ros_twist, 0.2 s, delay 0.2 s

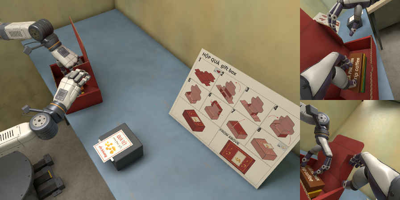R 656 -23 947, 49 69 -53, 31 42 85, 60, tips 15 9 125, 20 83 126, 4 85 126, -12 85 122, -28 87 109. L 607 108 871, 1 0 -100, -74 67 -1, 44, tips 14 -15 125, 21 -73 126, 4 -74 125, -12 -75 122, -27 -77 109. Camera 781 -718 1604, 14 64 -76, 98 -22 -1

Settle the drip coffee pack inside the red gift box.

right_twist: {linear: {x: 0.016, y: 0.031, z: 0.000}, angular: {x: 0.00, y: 0.00, z: 0.00}}
right_gripper: {position: 0.062}
right_thumb: {thumb_x: 0.000, thumb_y: 0.000, thumb_z: 0.000}
right_index: {index_x: 0.000, index_y: 0.000, index_z: 0.000}
right_middle: {middle_x: 0.000, middle_y: 0.000, middle_z: 0.000}
right_ring: {ring_x: 0.000, ring_y: 0.000, ring_z: 0.000}
right_little: {little_x: 0.000, little_y: 0.000, little_z: 0.000}
left_twist: {linear: {x: 0.001, y: -0.002, z: 0.000}, angular: {x: 0.00, y: 0.00, z: 0.00}}
left_gripper: {position: 0.025}
left_thumb: {thumb_x: 0.000, thumb_y: -0.005, thumb_z: 0.000}
left_index: {index_x: 0.000, index_y: 0.000, index_z: 0.000}
left_middle: {middle_x: 0.000, middle_y: 0.000, middle_z: 0.000}
left_ring: {ring_x: 0.000, ring_y: 0.000, ring_z: 0.000}
left_little: {little_x: 0.000, little_y: 0.000, little_z: 0.000}
